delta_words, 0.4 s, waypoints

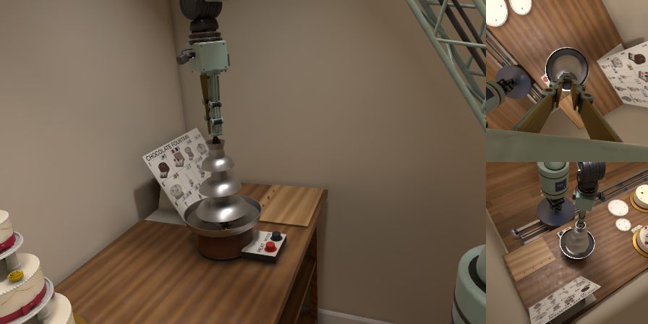R -104 257 1063, 0 100 0, -40 0 92, 22. Camera 665, -2 33 94, 100 7 0

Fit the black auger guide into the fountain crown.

R down 10 close 11
